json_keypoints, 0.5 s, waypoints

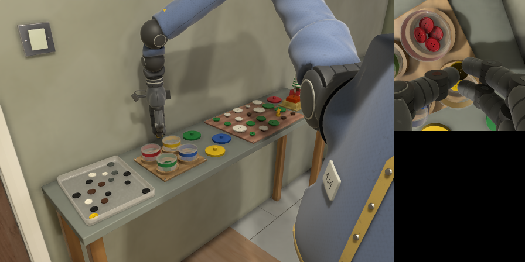R 497 -696 98, 0 0 -100, 16 -99 0, 0, tips 0 -11 177, 15 12 178, -15 9 178. Base. Camera 387 376 612, -3 -90 -44, -100 4 -3
{"arm": {"points": [496.7, -695.2, 217.5, 495.7, -685.8, 97.5, 498.9, -705.6, 97.6], "thumb": [0.0, -11.4, 176.8], "index": [15.2, 12.2, 178.4], "middle": [-15.2, 8.7, 178.1]}, "base": [0.0, 0.0, 0.000]}

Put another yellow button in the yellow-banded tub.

{"arm": {"points": [455.1, -699.4, 191.9, 453.4, -690.2, 71.8, 456.4, -710.0, 72.0], "thumb": [0.0, -9.4, 174.8], "index": [15.2, 10.2, 177.4], "middle": [-15.2, 7.7, 177.1]}}
